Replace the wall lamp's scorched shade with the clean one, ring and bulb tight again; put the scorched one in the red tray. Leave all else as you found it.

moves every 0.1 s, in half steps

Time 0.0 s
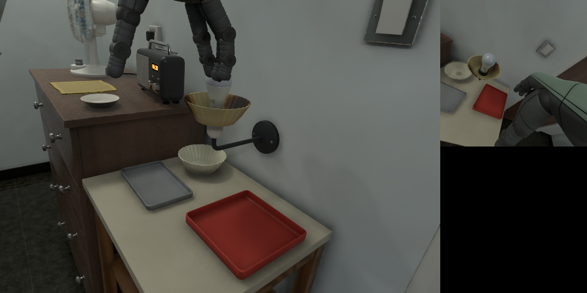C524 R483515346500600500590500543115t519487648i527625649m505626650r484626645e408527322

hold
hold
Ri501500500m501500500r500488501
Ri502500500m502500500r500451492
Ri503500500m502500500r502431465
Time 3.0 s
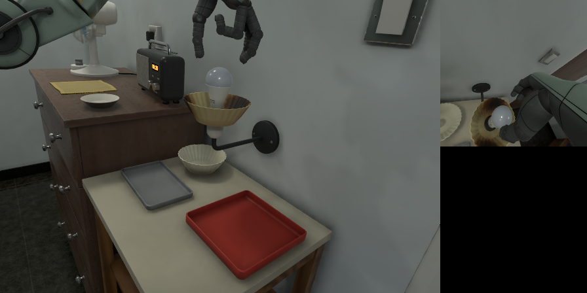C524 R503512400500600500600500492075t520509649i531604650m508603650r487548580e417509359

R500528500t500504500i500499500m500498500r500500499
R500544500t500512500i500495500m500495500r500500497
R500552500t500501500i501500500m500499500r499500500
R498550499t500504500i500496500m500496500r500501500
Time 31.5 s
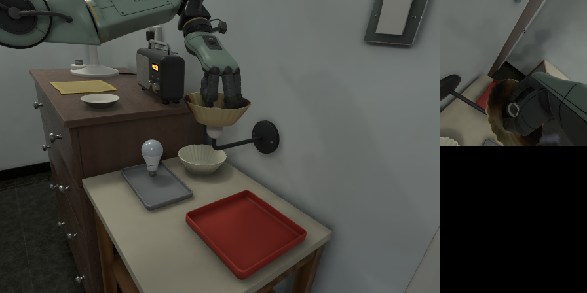C524 R502544400500600500556500417040t519526649i531585650m508587651r487549580e417502368

R501500498500484500500t502517496i499492498m500489497r500500496
R501500498500468500500t501519495i499491498m499489496
R498500499500448500500t501517496r500500497
R498500499500434500500t501518496r500500497
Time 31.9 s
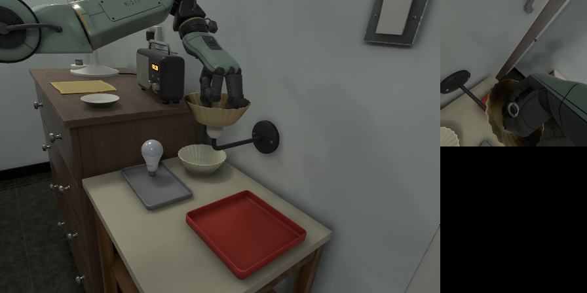C524 R502544400500600500575500433038t521528649i531584650m508585650r487549576e413509364

R498500499500426500500t500521495i499491498m500489497r500500497
R497500498501422498500t500525493i498489497m500487496r500500497
R497500498501422498500r500501497
R499500497500424500500r500501497
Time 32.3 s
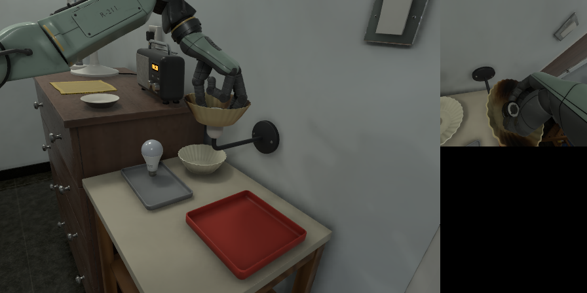C524 R502544400500600500598500478037t521528648i531584650m508585650r487549572e407519353

R500502496500424500500t500523494r500501497
R500502496502424501500
R500502496502426501500r500501498
R502502497502428501500
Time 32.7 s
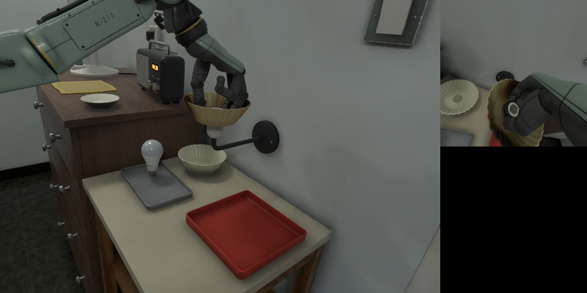C524 R502544400500600499591500541037t521528648i531584649m508585650r487550568e408522345

R502502497502428501500
R502502497502426501500
R502502497502428501500
R504502497502430501500
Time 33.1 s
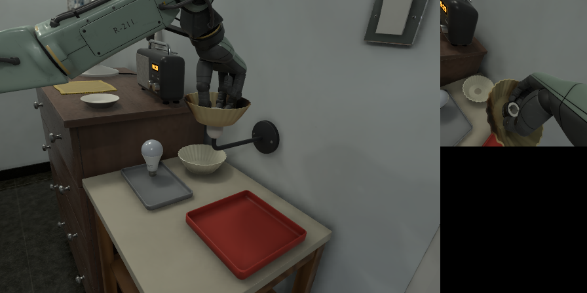C524 R502544400501600499556500583037t521528648i531584649m508585650r487551568e415519341

R505502498501442503500
R504502500501462503500
R504500500502478501500
R504496500500484500500t498524494r500501500
